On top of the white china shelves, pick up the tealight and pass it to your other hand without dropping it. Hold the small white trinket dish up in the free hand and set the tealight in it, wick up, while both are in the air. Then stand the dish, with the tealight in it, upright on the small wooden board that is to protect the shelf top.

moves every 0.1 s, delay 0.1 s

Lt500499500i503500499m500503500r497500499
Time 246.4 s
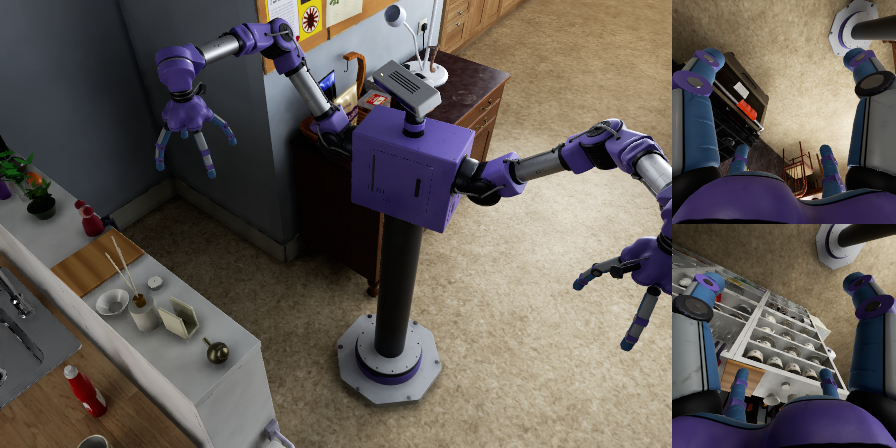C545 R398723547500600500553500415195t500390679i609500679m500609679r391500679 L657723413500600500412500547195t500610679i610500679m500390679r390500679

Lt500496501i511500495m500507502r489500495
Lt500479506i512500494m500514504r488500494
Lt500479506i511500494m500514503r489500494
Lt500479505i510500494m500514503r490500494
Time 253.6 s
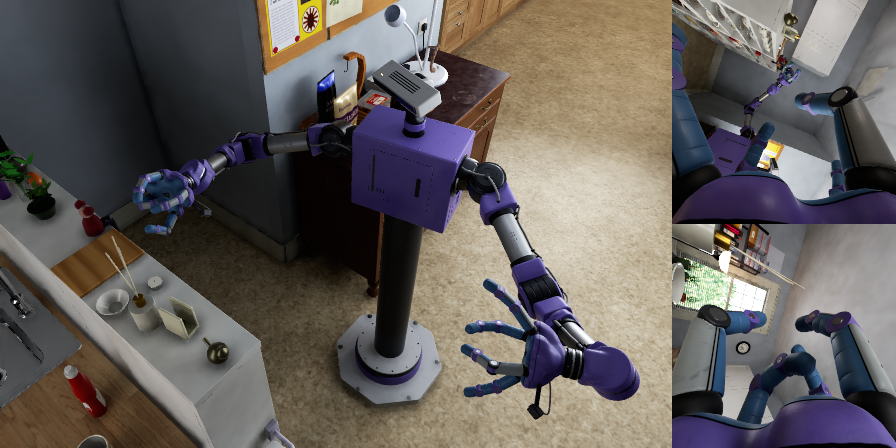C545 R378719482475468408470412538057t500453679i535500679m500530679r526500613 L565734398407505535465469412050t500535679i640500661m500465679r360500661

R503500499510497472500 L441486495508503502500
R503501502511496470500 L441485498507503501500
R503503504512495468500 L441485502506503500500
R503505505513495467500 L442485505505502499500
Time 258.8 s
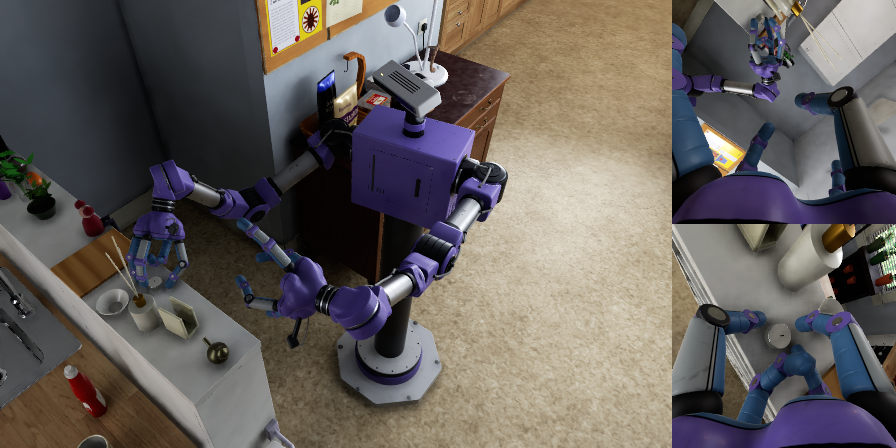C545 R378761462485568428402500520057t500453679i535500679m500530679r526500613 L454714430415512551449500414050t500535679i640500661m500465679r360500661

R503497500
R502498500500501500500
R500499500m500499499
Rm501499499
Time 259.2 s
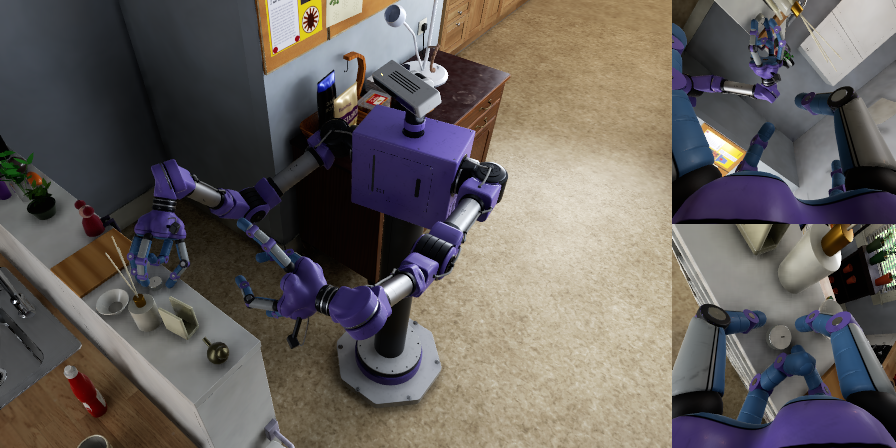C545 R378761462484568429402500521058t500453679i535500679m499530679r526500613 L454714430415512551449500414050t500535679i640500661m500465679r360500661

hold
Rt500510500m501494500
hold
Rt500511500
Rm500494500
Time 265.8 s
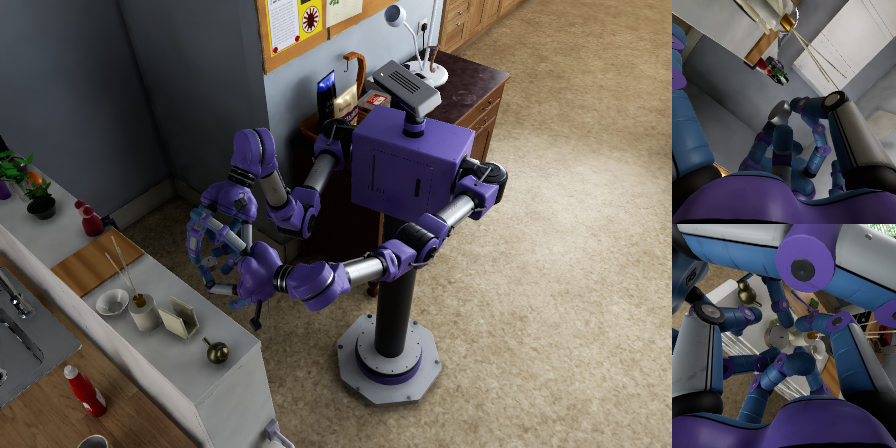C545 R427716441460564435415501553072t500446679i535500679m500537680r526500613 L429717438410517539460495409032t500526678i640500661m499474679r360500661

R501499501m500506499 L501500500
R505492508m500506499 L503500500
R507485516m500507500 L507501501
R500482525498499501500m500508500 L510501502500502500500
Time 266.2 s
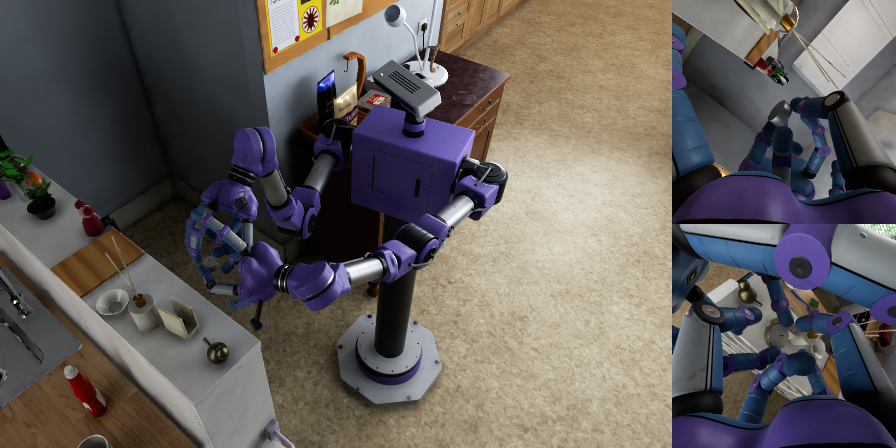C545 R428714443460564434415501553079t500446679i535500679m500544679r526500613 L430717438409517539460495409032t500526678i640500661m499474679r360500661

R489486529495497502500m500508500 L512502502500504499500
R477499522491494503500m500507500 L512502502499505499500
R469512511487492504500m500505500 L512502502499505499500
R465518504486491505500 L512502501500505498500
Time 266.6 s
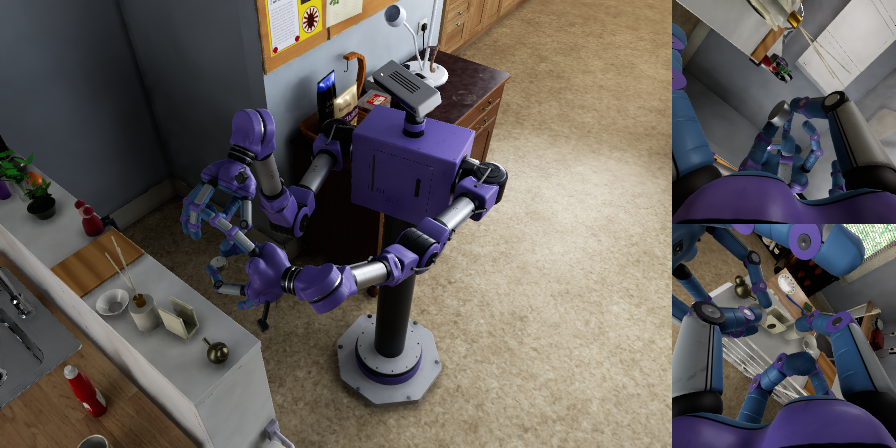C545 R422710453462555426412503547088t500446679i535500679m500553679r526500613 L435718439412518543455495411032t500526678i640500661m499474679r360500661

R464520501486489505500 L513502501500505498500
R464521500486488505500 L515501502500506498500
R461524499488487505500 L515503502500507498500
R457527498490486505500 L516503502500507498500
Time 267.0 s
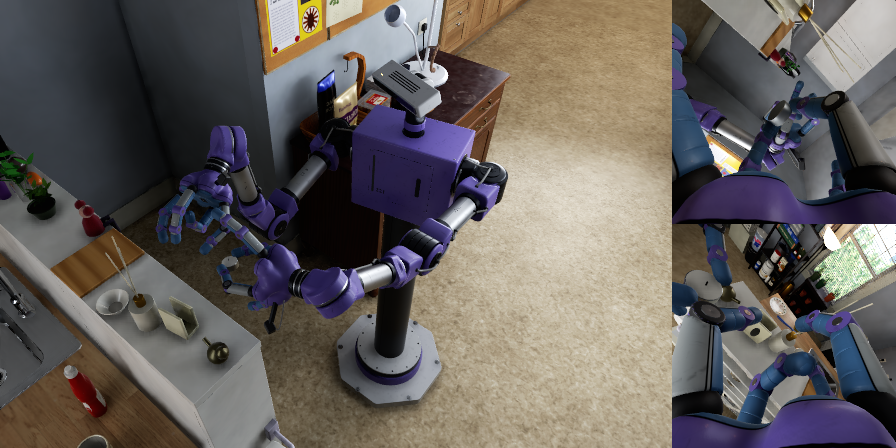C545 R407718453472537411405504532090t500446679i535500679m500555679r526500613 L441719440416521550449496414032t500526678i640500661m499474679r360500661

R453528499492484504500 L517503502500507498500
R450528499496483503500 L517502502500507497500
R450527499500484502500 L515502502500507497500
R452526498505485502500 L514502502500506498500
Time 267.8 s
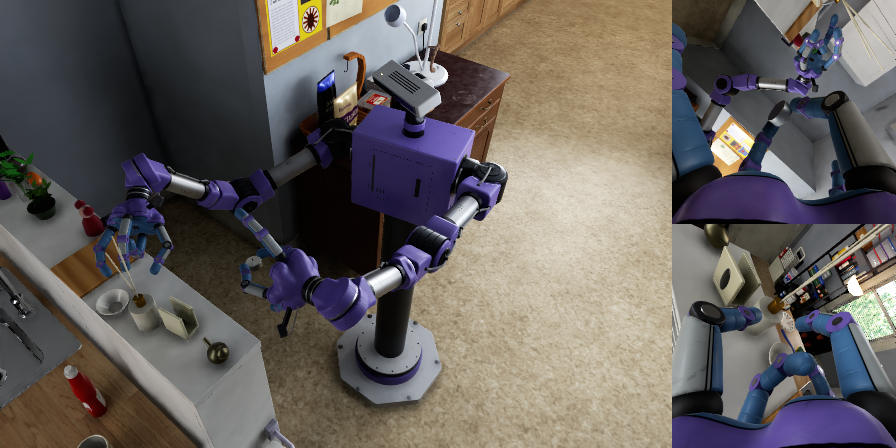C545 R371739451510540409401499489090t500446679i535500679m500555679r526500613 L453721442426525562435499424032t500526678i640500661m499474679r360500661

R475514498509495501500 L506501501500502499500
R476513498508496501500 L506502501
R479512498507497501500 L506501502500501500500
R483510499 L506502501500501500500
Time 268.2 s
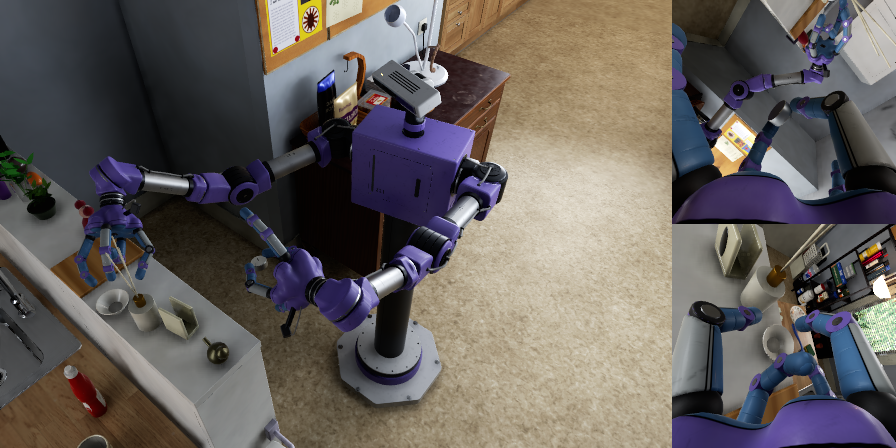C545 R360746450518550415402500479090t500446679i535500679m500555679r526500613 L456721442427526564434499425032t500526678i640500661m499474679r360500661

R488507499502501501500 L504500501
R493503500
L501500500
hold
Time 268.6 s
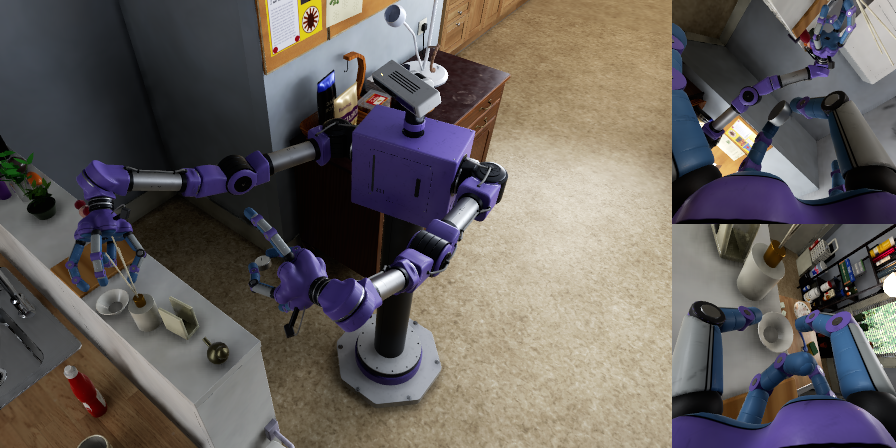C545 R356748450518553417402500479090t500446679i535500679m500555679r526500613 L457722443428526564433499426032t500526678i640500661m499474679r360500661

hold
R502507494501502500500
R503513489501504500500
R504517487500505500500
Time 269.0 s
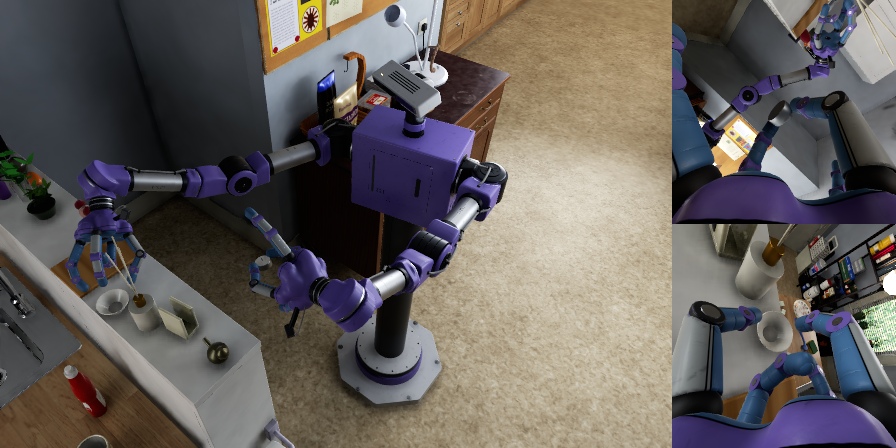C545 R357750449516553417402500481090t500446679i535500679m500555679r526500613 L458722443428526564433499426032t500526678i640500661m499474679r360500661

R504517488500505499500
R503516490
R501512493
R500507497
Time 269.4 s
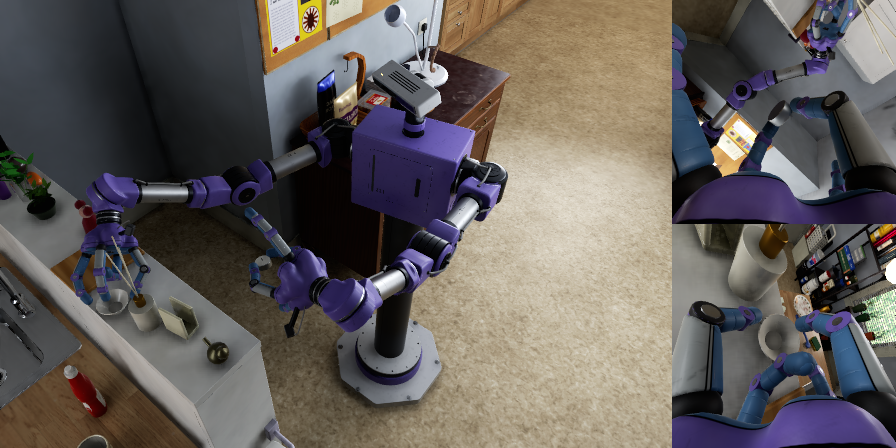C545 R358757444512554416401500486090t500446679i535500679m500555679r526500613 L458722443428526564433499426032t500526678i640500661m499474679r360500661

hold
hold
Rt500510500i506500499m500493501
Ri507500500
Rt500508500i508500500m500492500
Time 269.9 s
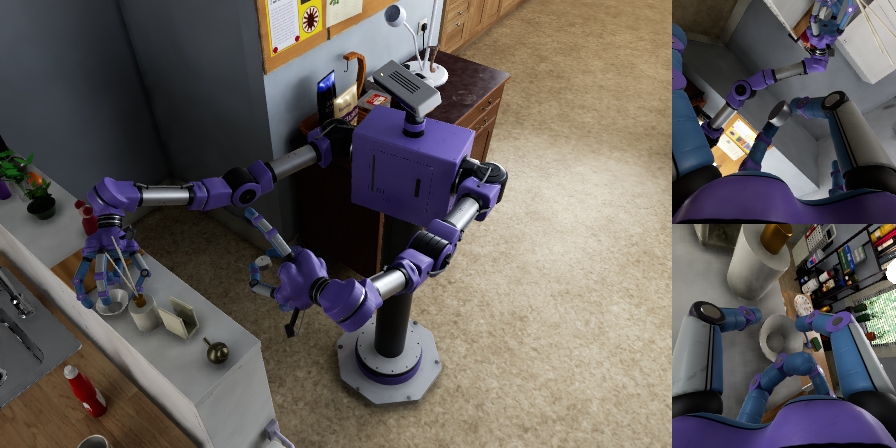C545 R358758443512553416401501486083t500450679i537500679m500552679r526500613 L458722443428526564433499426032t500526678i640500661m499474679r360500661

Rt500503500i509500501m500491499
Rt500502500i510500501m500490499
Rt500504499i510500501
Rt500506498i510500501m500490498
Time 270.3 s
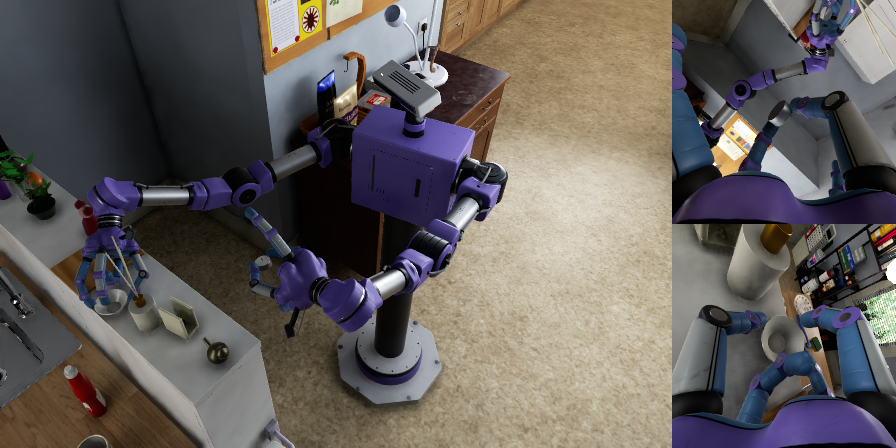C545 R358758443512553416401500486073t500453679i548500680m500546680r526500613 L458722443428526564433499426032t500526678i640500661m499474679r360500661

Rt500508497i510500500m501488496
Rt500510496i509500500m501487496
Rt500512496i509500500
hold
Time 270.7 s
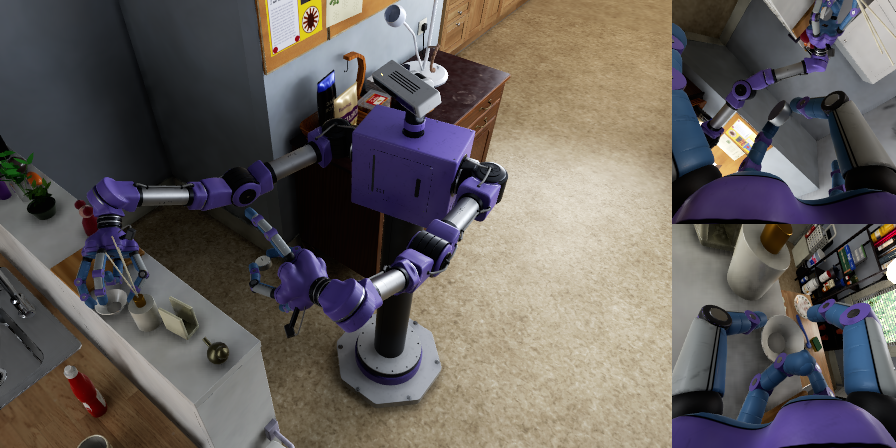C545 R358758443512553416401501486072t500454679i559500680m500546680r526500613 L458722443428526564433499426032t500526678i640500661m499474679r360500661

hold
R500490502
R502480505
R509473512500499501500
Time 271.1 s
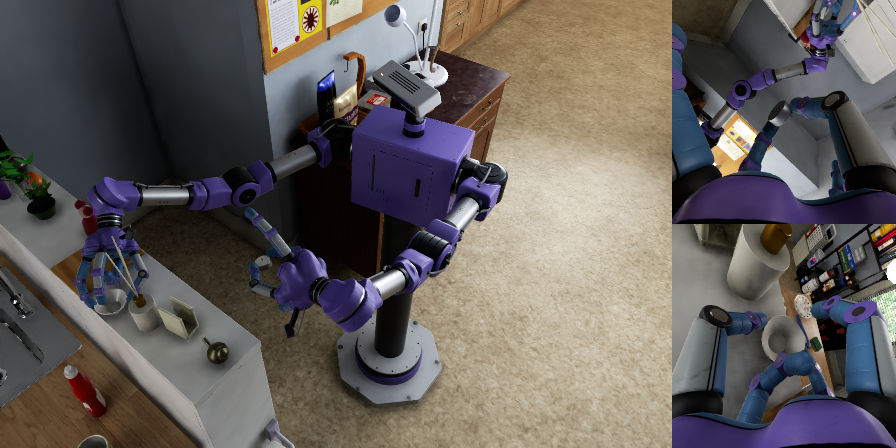C545 R358755444512553416401501486071t500455679i564500680m501546680r526500613 L458722443428526564433499426032t500526678i640500661m499474679r360500661

R517473519500498501500
R526478525500495500500
R534484527500492499500
R538488527500491499500
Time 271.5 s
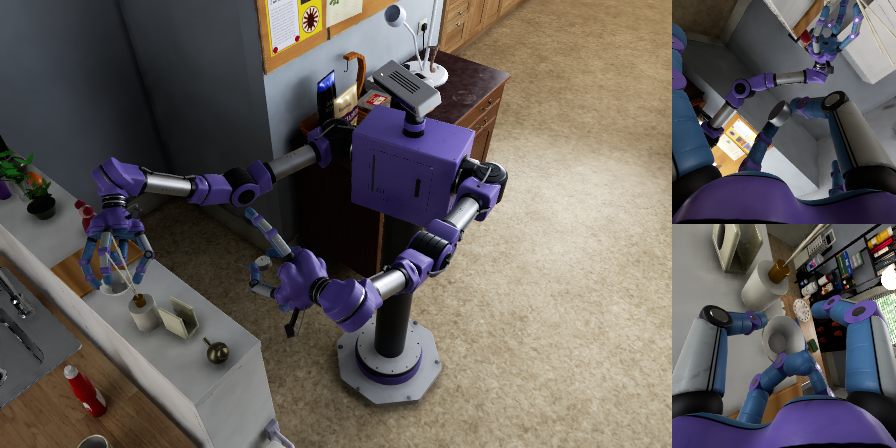C545 R367745453515553417402499482071t500455679i564500680m501547680r526500613 L458722443428526564433499426032t500526678i640500661m499474679r360500661

R540489526500490499500
R541490524500489499500
R543490521501489499500
R544491518501489499500
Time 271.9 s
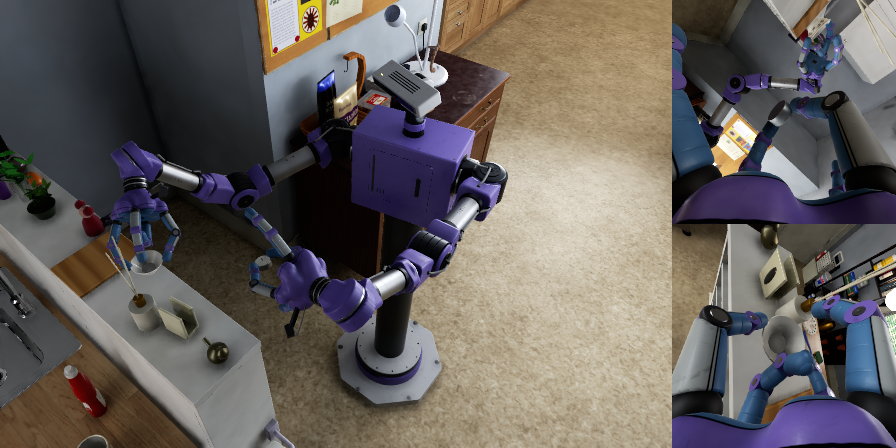C545 R385740464525553419405499470071t500455679i564500680m501547680r526500613 L458722443428526564433499426032t500526678i640500661m499474679r360500661

R546491515500489499500 L500500501
R547492511500489499500 L503502506500501499500
R548492508501489500500 L505504513499503499500
R548493504501489499500 L503504520498506498500
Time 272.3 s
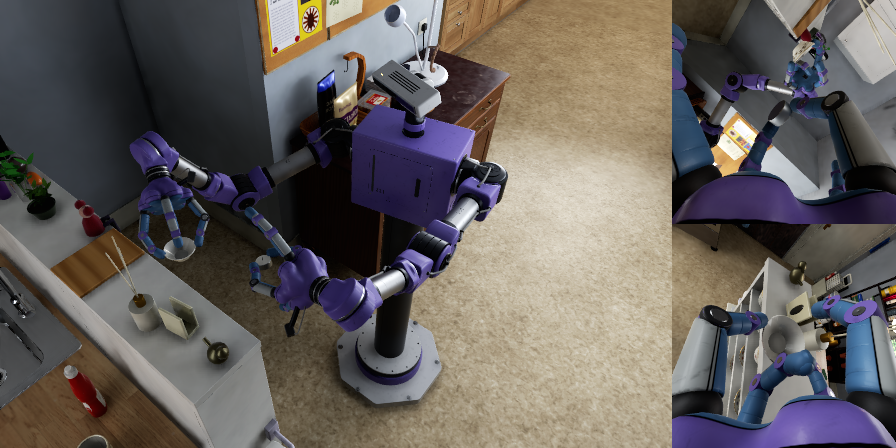C545 R405736470536553423410499457071t500455679i564500680m501547680r526500613 L459722444429527565433500426032t500526678i640500661m499474679r360500661

R548493501500489499500 L498504526497509497500
R548495498500490499500 L489503528497509496500
R547495495501490500500 L483503525498508497500
R542496493501491500500 L482502523498505498500
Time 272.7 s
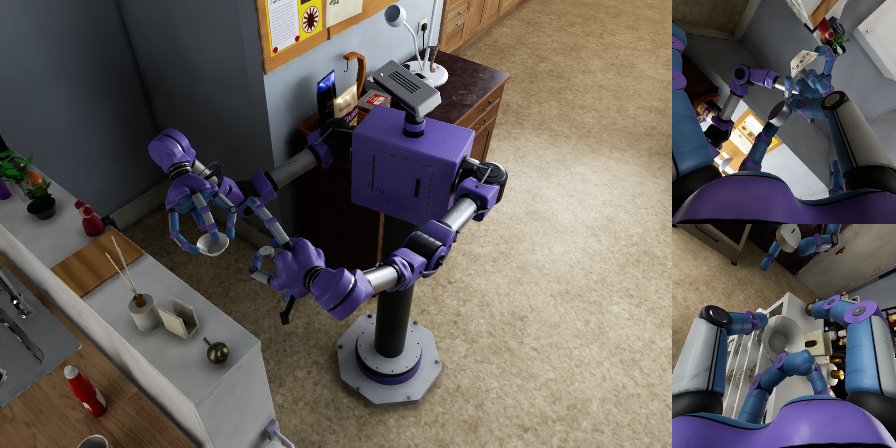C545 R426734470547553429417499444071t500455679i564500680m501547680r526500613 L456724456438532572424500435032t500526678i640500661m499474679r360500661

R537496493500493499500 L484502519
R532497495500495499500 L488504515
R527498496 L491507511
R521498496 L495509506
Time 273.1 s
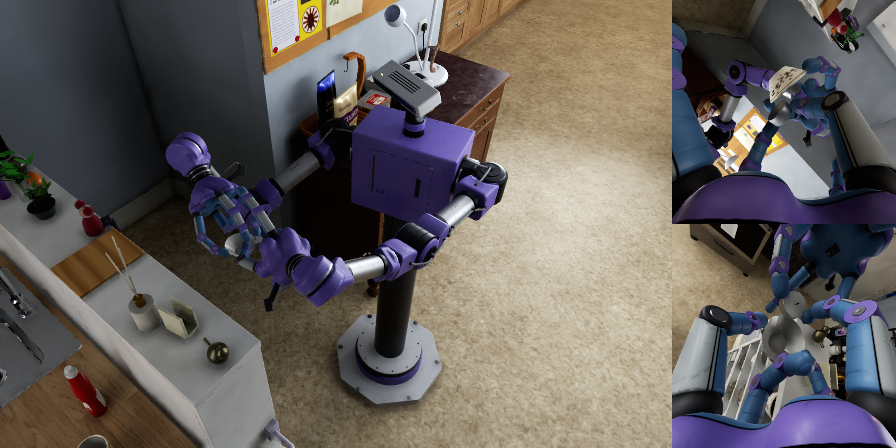C545 R442732468553553434422499437071t500455679i564500680m501547680r526500613 L450726463441534573423500437032t500526678i640500661m499474679r360500661

R515499497500499500500 L498509503
R509499499
hold
L500500500
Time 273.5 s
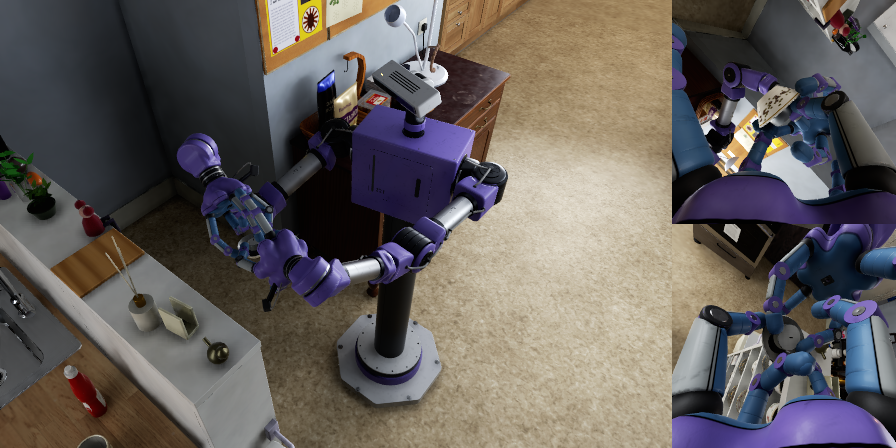C545 R447732467553553434423499437071t500455679i564500680m501547680r526500613 L449729464440534573423500437032t500526678i640500661m499474679r360500661

hold
hold
hold
Lt500508501m500495500
Lt500511502m500494500
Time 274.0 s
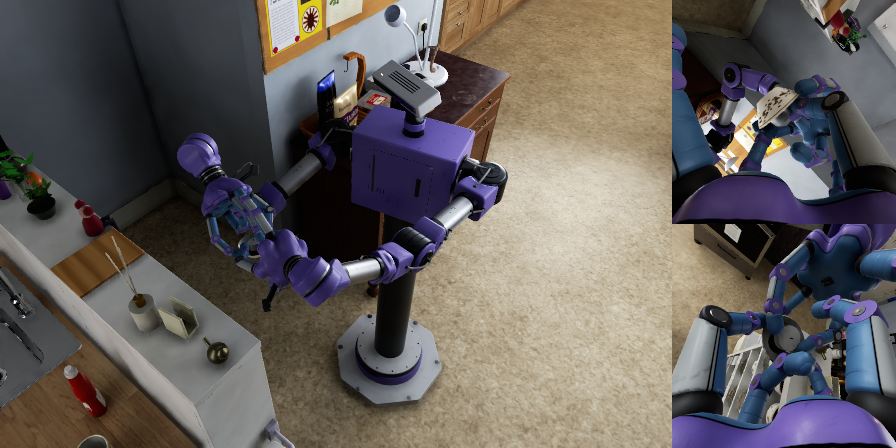C545 R447732467554553434423500437071t500455679i564500680m501547680r526500613 L449729464440534573423500437033t500527678i640500661m499474679r360500661

Lt500513502
Lt500504501
Lt500498500m501500500
Lt500495500
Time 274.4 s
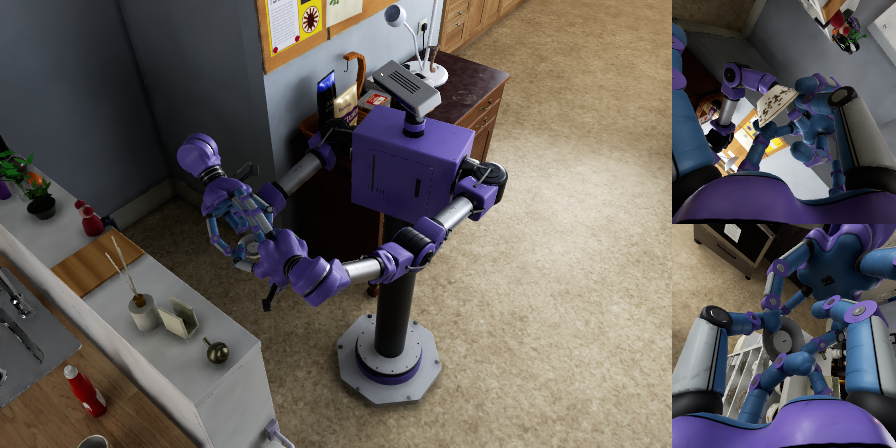C545 R447732467554553434423500437072t500456678i564500680m500547680r526500613 L449729464440534573423500437045t500534679i640500661m499470679r360500661

hold
Lt500497500
hold
hold
R491501501 L504495494
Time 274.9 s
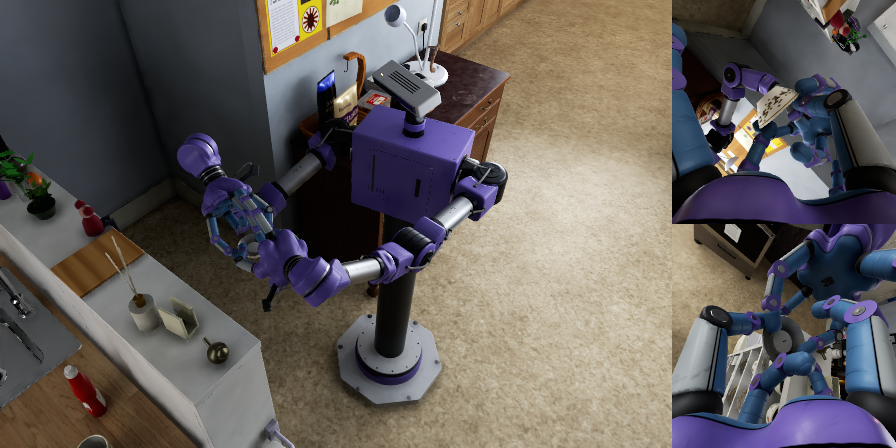C545 R447732467554553434423499437072t500456678i564500680m501547680r526500613 L449729464440534573423500437040t500530679i640500661m499470679r360500661

R480502502500502500500 L510490488
R470503504500507500500 L516489480
R463504506500512500500 L520491476
R458506507500518500500 L520494476502500501500
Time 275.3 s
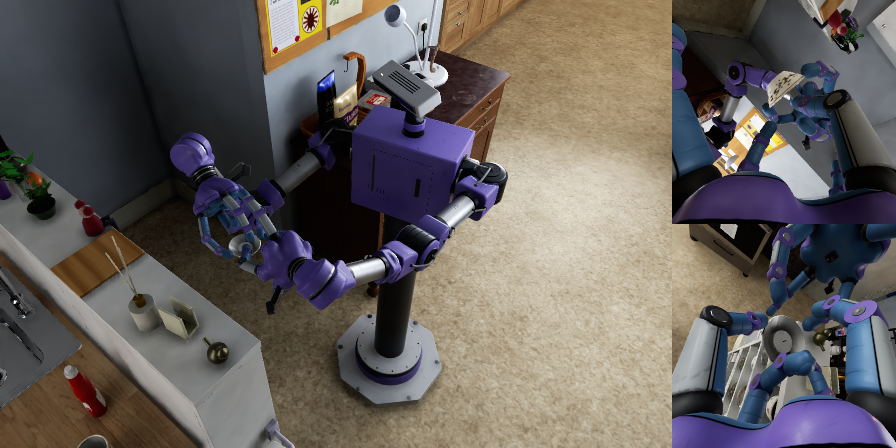C545 R438733468549553431419500442072t500456678i564500680m501547680r526500613 L454725458440534573423500437040t500530679i640500661m500470679r360500661

R455506507500524500500 L518497480503500502500
R455506507499526500500 L514500485502500502500
R456506507499527500500 L511501490501500502500
R456506507500527500500 L506502495
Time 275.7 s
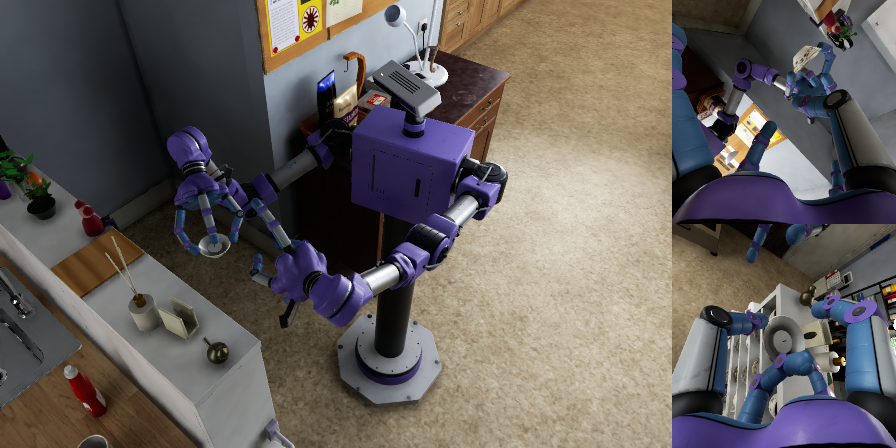C545 R417735470523553418404500473072t500456678i564500680m501547680r526500613 L461724450439530574423500437040t500530679i640500661m500470679r360500661

R456505506500527500500
R456505506500527500500
R456506506500527501500
R457506505500527501500
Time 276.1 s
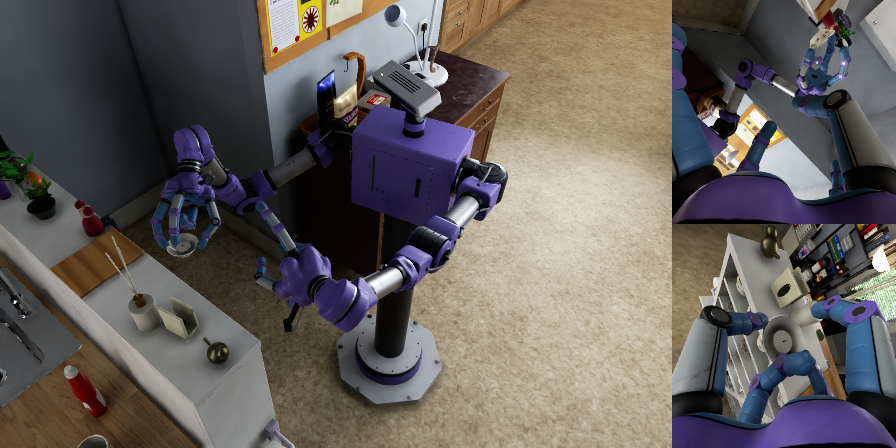C545 R397738473489553416401500513072t500456678i564500680m501547680r526500613 L462724449439529574423500436040t500530679i640500661m500470679r360500661

R456506504500528501500
R456506504500528500500
R456506505500527500500
R456506505500527501500
